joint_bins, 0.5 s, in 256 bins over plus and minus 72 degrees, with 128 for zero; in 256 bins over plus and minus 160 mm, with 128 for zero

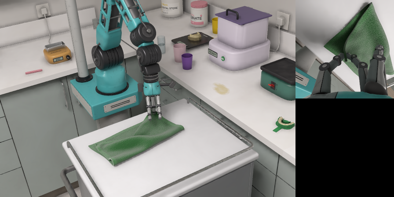R joints 84 20 127 5 25 28, 34 -392 72, -7 -14 -99, -42 -90 15, 0, tips 0 -8 123, 19 74 118, 0 7 124, -19 69 121. Camera -531 -1488 859, 38 77 -51, 87 -48 -7

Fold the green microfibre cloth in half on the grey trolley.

109 127 137 139 118 161 0 128 128 128 128 127 128 128 128 128 128 126 129
